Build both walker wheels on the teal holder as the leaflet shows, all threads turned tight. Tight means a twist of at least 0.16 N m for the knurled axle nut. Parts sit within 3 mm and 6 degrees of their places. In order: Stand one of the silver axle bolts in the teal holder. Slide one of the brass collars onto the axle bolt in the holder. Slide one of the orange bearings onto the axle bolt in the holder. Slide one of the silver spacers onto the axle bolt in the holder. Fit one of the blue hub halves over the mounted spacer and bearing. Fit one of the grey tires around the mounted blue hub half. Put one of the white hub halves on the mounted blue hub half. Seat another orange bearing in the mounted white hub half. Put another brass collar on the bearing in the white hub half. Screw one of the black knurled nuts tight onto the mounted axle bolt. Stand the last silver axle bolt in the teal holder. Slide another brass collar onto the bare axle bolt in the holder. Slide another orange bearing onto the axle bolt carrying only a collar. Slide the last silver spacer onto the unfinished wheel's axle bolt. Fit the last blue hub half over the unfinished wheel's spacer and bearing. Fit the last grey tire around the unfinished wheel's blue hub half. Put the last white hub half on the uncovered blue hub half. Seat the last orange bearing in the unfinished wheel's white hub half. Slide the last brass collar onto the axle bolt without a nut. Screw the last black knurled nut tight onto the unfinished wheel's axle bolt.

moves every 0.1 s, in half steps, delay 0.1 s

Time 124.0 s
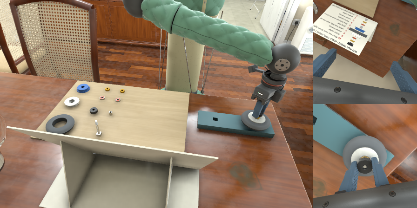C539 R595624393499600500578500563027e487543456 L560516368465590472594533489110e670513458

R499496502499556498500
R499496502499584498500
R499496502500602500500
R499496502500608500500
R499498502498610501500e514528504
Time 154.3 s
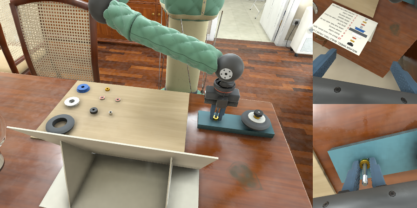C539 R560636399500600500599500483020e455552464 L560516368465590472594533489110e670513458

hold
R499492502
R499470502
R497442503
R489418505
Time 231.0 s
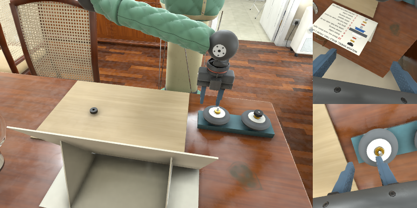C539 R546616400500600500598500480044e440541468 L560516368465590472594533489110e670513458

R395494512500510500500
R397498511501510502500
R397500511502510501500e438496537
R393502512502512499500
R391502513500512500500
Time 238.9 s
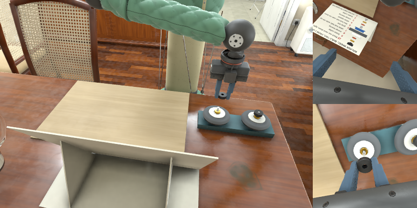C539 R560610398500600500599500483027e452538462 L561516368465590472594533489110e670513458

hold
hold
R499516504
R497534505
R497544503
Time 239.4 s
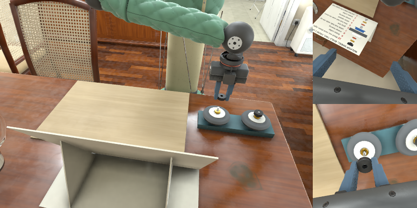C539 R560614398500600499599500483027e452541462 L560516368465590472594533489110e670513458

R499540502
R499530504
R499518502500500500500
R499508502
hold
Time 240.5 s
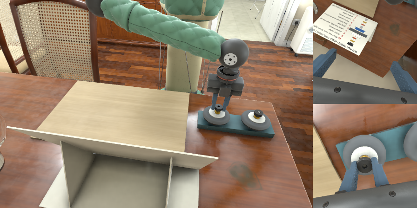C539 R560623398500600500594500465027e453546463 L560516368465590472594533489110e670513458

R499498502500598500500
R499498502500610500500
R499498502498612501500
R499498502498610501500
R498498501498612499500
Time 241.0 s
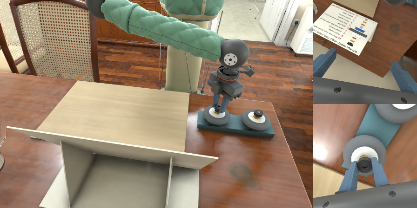C539 R560623398499600500533500406027e453549463 L560517368465590472594533489110e670513458

R498498501498612499500
R498498501498610501500
R498498501498612501500
R498498501498610501500
R498498501498610499500
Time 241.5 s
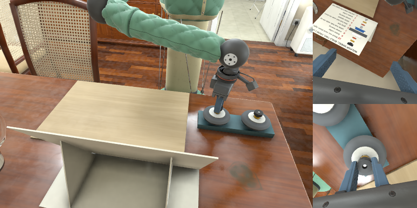C539 R560623399500600501427500432027e453554465 L560516368465590472594533489110e670513458

R498498501498610499500
R498498499498612501500
R498498501498610501500
R498498501498610501500
R498498501498612501500
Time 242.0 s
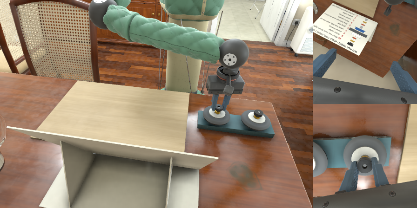C539 R560623398500600500404500529027e453560466 L560516368465590472594533489110e670513458

R496498501498610501500
R496498501498610501500
R498498501500608500500e516524504
R498498501500608500500
R498498501498588501500
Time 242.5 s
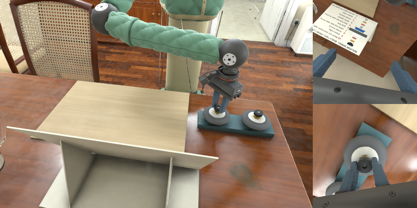C539 R560623398500600501476499597027e454566468 L560516368465590472594533489110e670513458

R498498501498564501512
R498498501498536501500
hold
hold
R499496502500494500500
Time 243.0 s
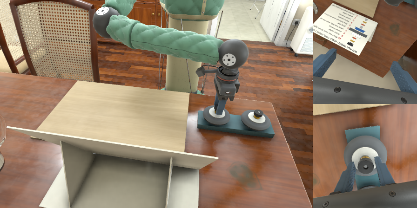C539 R560624398500600500506500600039e455568469 L560517368465590472594533489110e670513458

R499496502500472500500
R499496504500446500500
R499496504500418500500
R499496502500400500500
R498496501499392498500
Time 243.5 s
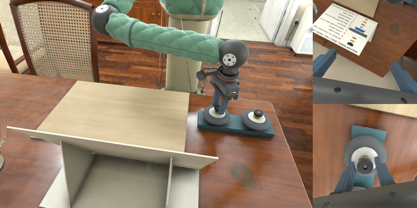C539 R560624398499600500450499586039e454564467 L560516368465590472594533489110e670513458

R498496501499390498500
R499496502500390500500
R499498502500392500500
R499496502500392500500
R499496502500388500500
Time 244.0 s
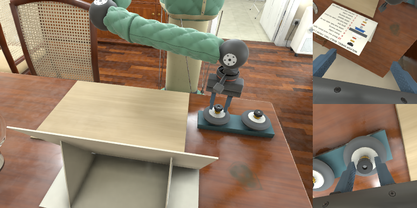C539 R560624398500600500400500501039e453558466 L560516368465590472594533489110e670513458

R499496502500388500500
R499496502500390500500
R499498502500390500500
R498496501499390498500
R498496501499388498500
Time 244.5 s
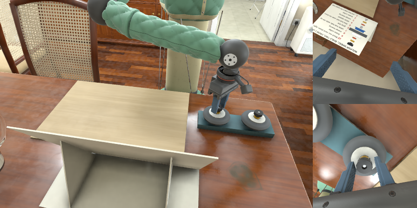C539 R560624398499600500441500420039e453552464 L560516368465590472594533489110e670513458

R497496503500390500500
R499496502500390500500
R499496502500388500500
R499498502500388500500
R499496502500390500500
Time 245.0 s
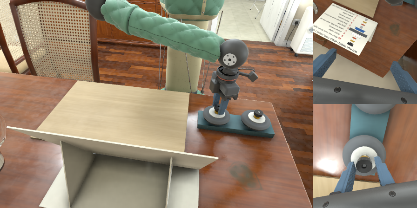C539 R560624398500600500540500409039e453548463 L560516368465590472594533489110e670513458

R499496502500392500500
R499496502500390500500
R499496502500390500500
R499496502500390500500
R499498502501390502500
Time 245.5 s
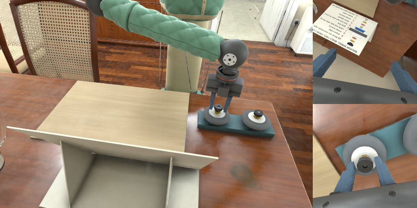C539 R560623398500600500599500488039e453544463 L560516368465590472594533489110e670513458

R499498502500390500500
R499496502500410500500
R498496501500430500500
R499496502500460500500
hold
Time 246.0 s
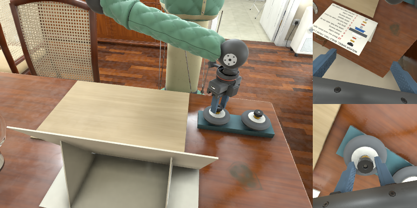C539 R560624398500600500576500565039e453542462 L560516368465590472594533489110e670513458

R499496502
hold
R499498502500500500481
R499498502
hold
hold
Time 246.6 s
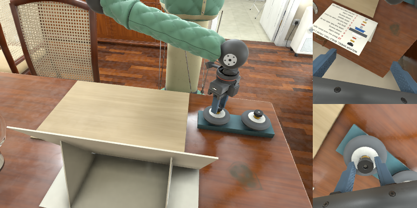C539 R560624398500600500574500567027e454542462 L560516368465590472594533489110e670513458

R499496502500506500500
R499496502500530500500
R499496502500558500500
R499496502500584500500
R499496502498602501500
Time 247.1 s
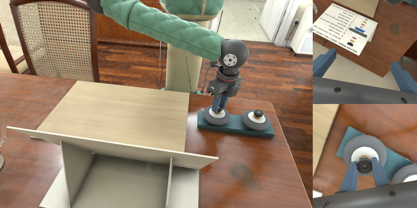C539 R560624398500600500591500541027e454544462 L560517368465590472594533489110e670513458

R499496502498610501500
R498496501499610498500
R498496501499610498500
R498496501498612501500
R500496500498610501500e512514499
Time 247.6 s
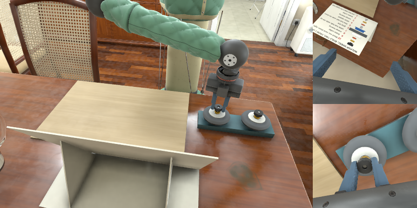C539 R560624398500600501582501443027e453547463 L560516368465590472594533489110e670513458

R500496500498612501500
R498496501498612499500
R499496502498610499500
R499496502498610501500
R498496501498612501500
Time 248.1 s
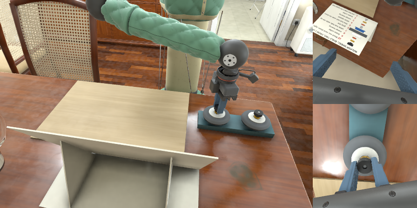C539 R560624398500600501483501402027e453551464 L560516368465590472594533489110e670513458

R498496501498612501500
R498496501498612501500
R498496501498612501500
R498496501498610501500
R498496501498610501500
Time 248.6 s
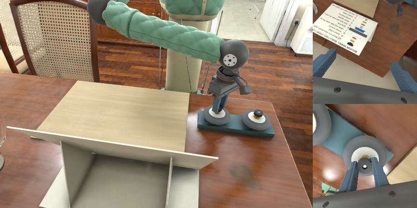C539 R560624398500600501406500465027e453556465 L560516368465590472594533489110e670513458

R499498502498612501500
R499496502498612501500
R498496501498610501500
R498496501500610500500
R499496502500610500500
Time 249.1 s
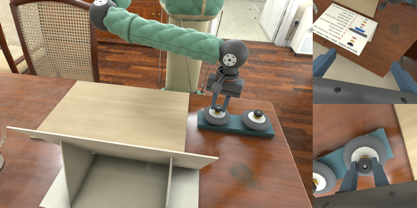C539 R560624398500600500417500556027e454562467 L560516368465590472594533489110e670513458

R499496502498610501500
R499498502498606501500
R498496501500594500500
R498496501500572500512
R498496501498542501500
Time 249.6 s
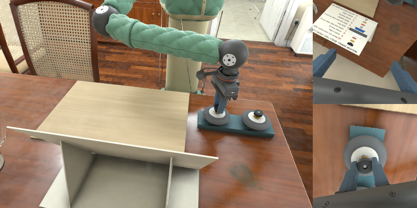C539 R560624398500600501497499600027e455569469 L560516368465590472594533489110e670513458

R498496501498516501500
hold
R501498504500494500500
R501498504500472500500
R499496502500446500500
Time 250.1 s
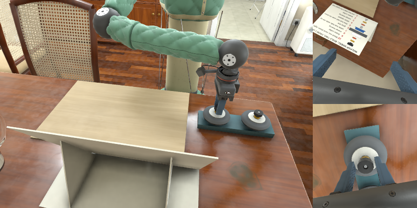C539 R560624398500600500501500600039e455568468 L560517368465590472594533489110e670513458

R498496501500418500500
R499496502500398500500
R499496502500392500500
R499496502500390500500
R499496502500388500500
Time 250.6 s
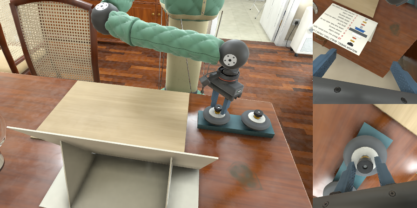C539 R560624398499600500428500569039e454562467 L560517368465590472594533489110e670513458

R497498503499390498500
R497496503499388498500
R499496502500392500500
R498496501500392500500
R498496501500390500500
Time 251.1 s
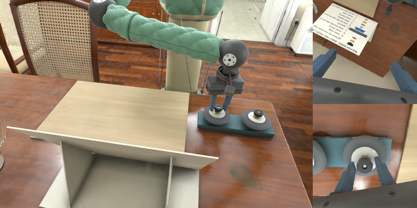C539 R560624398500600500407500463039e453556465 L560516368465590472594533489110e670513458

R499496502500390500500
R499498502500388500500
R499496502500390500500
R499496502500390500500
R499496502500390500500
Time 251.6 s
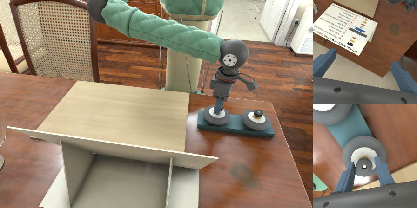C539 R560624398500600500476500403039e453551464 L560516368465590472594533489110e670513458

R499496502500390500500
R499496502500390500500
R499496502500390500500
R499498502500388500500
R499498502500388500500
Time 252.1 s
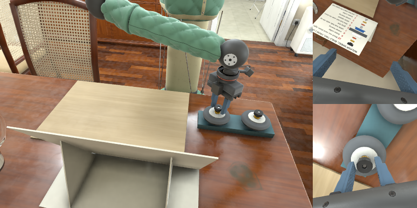C539 R560624398500600500571500430039e453547463 L560516368465590472594533489110e670513458

R498496501500390500500
R498496501500388500500
R499496502500390500500
R499496502500394500500
R499496502500408500500
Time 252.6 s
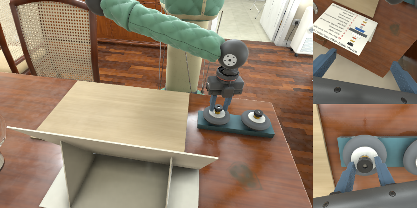C539 R560624398500600500596500526039e453543463 L560516368465590472594533489110e670513458

R499496502501432502500
R499496502501462502500
R499498502500488500500
hold
hold
